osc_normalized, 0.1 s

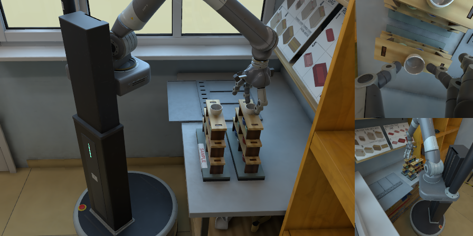R 295 -536 277, 2 2 -100, 48 88 2, 56, tips 0 -40 176, 30 103 172, 0 39 178, -30 112 168. Base. Camera -738 -1117 1015, 59 57 -58, 70 -71 1

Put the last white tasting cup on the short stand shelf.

[0.003, 0.038, 0.072, -0.001, -0.001, -0.007, 0.19, 0.000, 0.000, 0.000, 0.000, 0.024, -0.020, 0.000, 0.000, 0.000, 0.000, 0.010, -0.009, 0.000, 0.000, 0.000]
